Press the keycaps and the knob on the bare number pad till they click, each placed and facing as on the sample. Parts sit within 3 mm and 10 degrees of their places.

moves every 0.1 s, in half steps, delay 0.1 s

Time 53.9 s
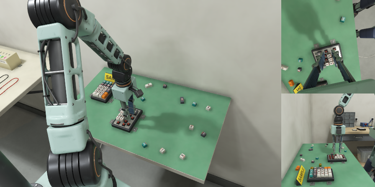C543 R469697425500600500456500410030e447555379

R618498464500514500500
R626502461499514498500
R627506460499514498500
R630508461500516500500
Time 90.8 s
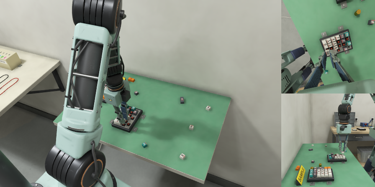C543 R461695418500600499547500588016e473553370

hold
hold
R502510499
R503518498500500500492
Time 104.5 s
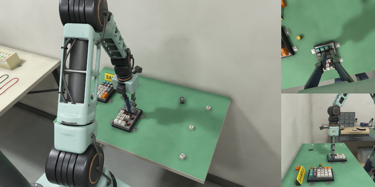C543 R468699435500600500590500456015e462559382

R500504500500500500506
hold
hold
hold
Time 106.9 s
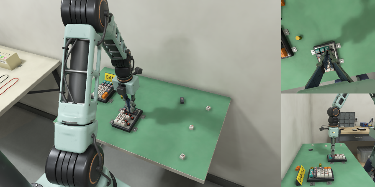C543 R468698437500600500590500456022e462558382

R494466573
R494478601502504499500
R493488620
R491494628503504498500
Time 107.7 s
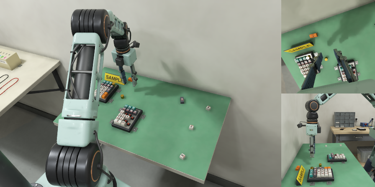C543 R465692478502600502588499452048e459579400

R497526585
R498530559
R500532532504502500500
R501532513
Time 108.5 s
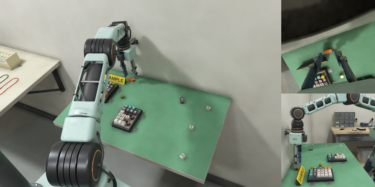C543 R464702499502600505586500450048e457606412

R500502500
R502512499
R501524497
R501524497
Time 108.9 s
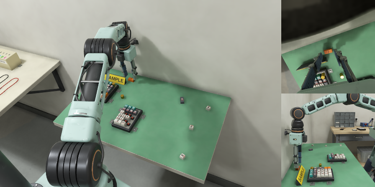C543 R464703499502600505586500450048e457607412

R500514500500498500484
R500506500
R500502500500500500500
hold
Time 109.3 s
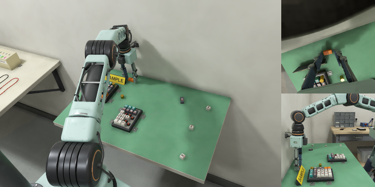C543 R464706499502600505587500450048e457608412

hold
hold
hold
hold
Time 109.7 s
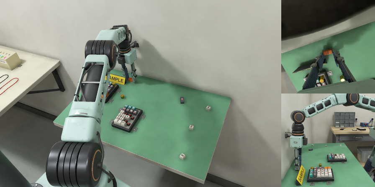C543 R464706499502600505587500450035e457608412

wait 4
R500498500
R500482500
R500464500
R499450498
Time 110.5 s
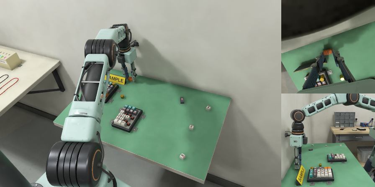C543 R464702499502600505587500450035e457606412

R500448493500498500500
R501454469500488500500
R502464441499476498500
R503474410499460498500
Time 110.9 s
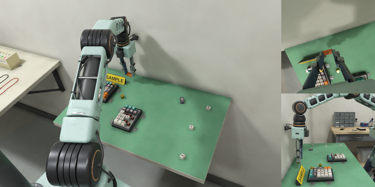C543 R464694494502600505590500456035e457597409

R502484388498444501500
R504494375498426501500
R505500365497410499500
R503504362497404499500
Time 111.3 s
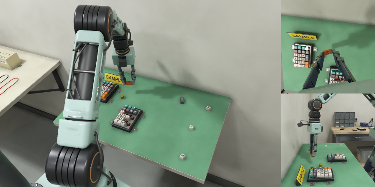C543 R465690470500600507600500501035e462573396

R503510362497404499500
R504514364497406499500
R504516364495408499500
R503516373496424500500
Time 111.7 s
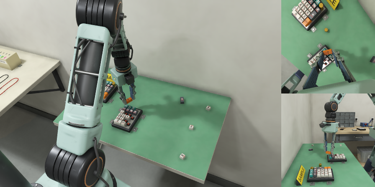C543 R466692441497600506575499566035e471558379

R501518383497442499500
R502514416497464499500
R500512452496482500500
R501508481497494502500
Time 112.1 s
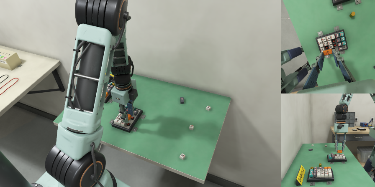C543 R466695419495600503544499590035e476552368

hold
hold
hold
R500510500
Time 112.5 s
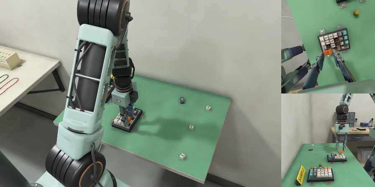C543 R466696418495600502543500590035e476552368

R500520500500500500491
R500520500
R500518500
R500518500
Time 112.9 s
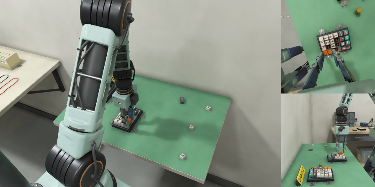C543 R466699418495600502543500590034e477554370

R501520502
R501526502
R501534502
hold
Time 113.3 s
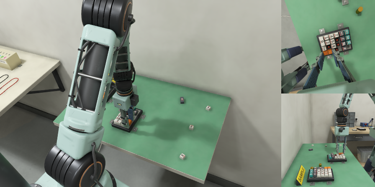C543 R466700418494600503543500590034e478555372

R501532502
R501518502499500498500
R501504502499500498510
R501500502500500500506
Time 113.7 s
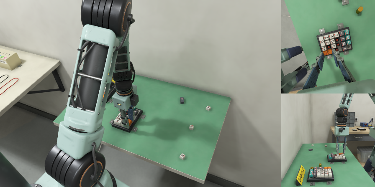C543 R466700418495600502543500590034e477555372

hold
hold
hold
hold
R503484501
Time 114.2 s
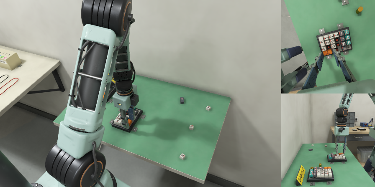C543 R466700418495600502543500590040e477555371

R508470502
R532470507499502498500
R559480514499504498500
R594488522500508500500
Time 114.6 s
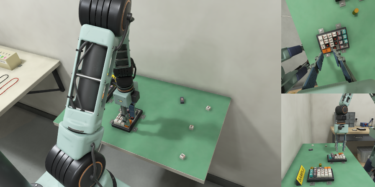C543 R469695419495600502544500590040e478553368

R616494525499510498489
R629500527499514498500
R631504530499514498500
R630508528498514497500e561542506
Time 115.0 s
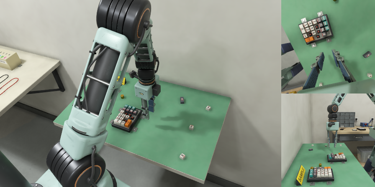C543 R492694424496600502550500586030e488557366

R631512530500514496500e559548510
R632516532500514496500
R628516529500514496500
R633518529500514496500
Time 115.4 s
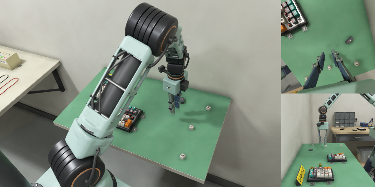C543 R520696431497600501559501581029e501567368

R628518529501512497500
R615516526501510497500
R597514524500508496500
R564514518501506497500
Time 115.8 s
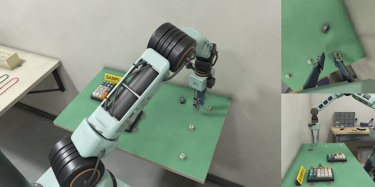C543 R550700437499600500567501574029e513586373

R532510511501502497500
R512504505
hold
hold
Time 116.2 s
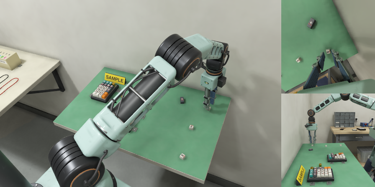C543 R557702439499600500568501573029e515590375

hold
R500510500500502500500
R501520502
R501520502
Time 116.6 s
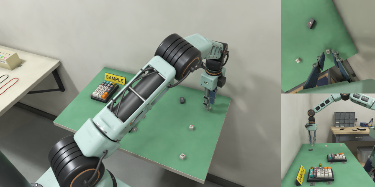C543 R557702439500600500569500573029e515590375

R500512500500500500483
hold
R500502500
hold
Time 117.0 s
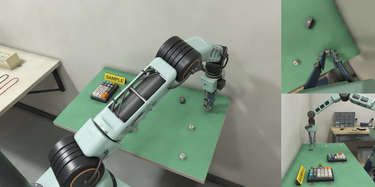C543 R557705439500600500569500573015e515592375

hold
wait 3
R498500501500502500500
R493494500500508500500
R485486497500520500500
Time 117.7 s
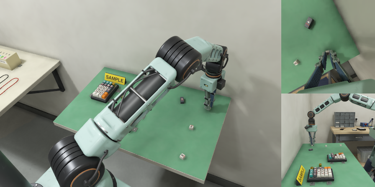C543 R557705440500600500570500572014e515592376

R459480496500550500500
R431478496500578500500
R399476494500596500500
R381478491501602502500
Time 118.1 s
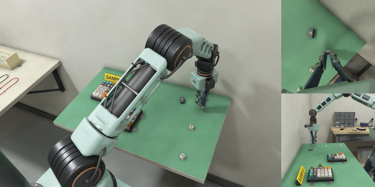C543 R546701439500600500593500536014e509584376

R368478489501606502500
R367478487498606501500
R368480489499606503500
R364482489501608502500
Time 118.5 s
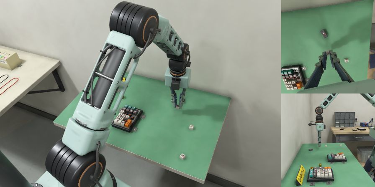C543 R514696436500600501587500450014e484564379

R366484488499608503500
R365488491499608503500
R367494490499608503500
R376500489499604503500
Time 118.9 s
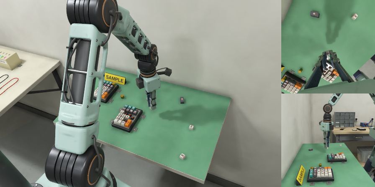C543 R489693433501600501534500406014e467558380

R393504491499600503500
R414508492499590503500
R447510496500564500500
R476510498500534500500
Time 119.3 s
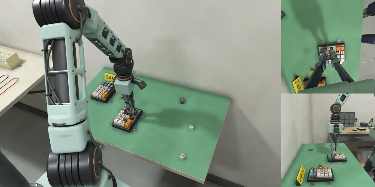C543 R467694431500600500466500406014e449555380

R491508501499514503500
hold
R500500500500500500500
hold
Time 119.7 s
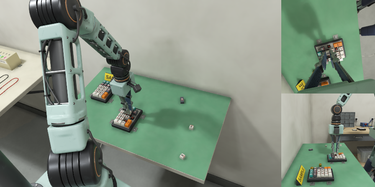C543 R466696431500600500456500410014e446556381

hold
R500508500
R500516500500498500500
R500518500
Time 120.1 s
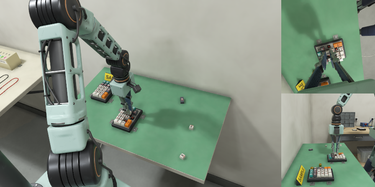C543 R466697431500600500456500410014e446556381

R500514500
R500508500
R500504500500500500507
hold
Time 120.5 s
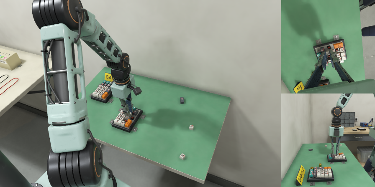C543 R466699431500600500457500410014e447558383

hold
hold
hold
R499496498
